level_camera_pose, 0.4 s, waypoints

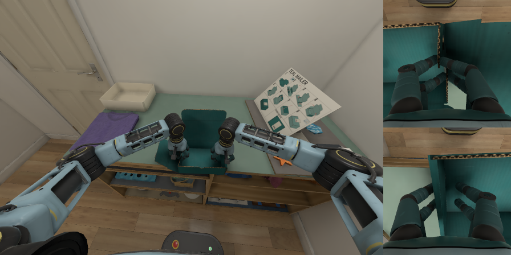R 149 577 328, 3 100 0, -100 3 6, 29, tips 19 -23 131, 19 23 131, -19 23 131, -19 -23 131. L -64 567 342, 0 100 0, -99 0 10, 0, tips 17 -8 124, 19 -20 129, -19 -7 126, -19 7 125. Base. Camera 615, 0 73 68, 100 0 0
R537644332503600500400503506029t500500500i500500500m500500500r500500500 L484642336500600500401500510000t500500500i500500500m500500500r500500500 B500500500

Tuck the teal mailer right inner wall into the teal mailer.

R538645332511599499401511506025t500499500i500494500m500495500r500503500 Lt500482484i500525490m500514492r500487493
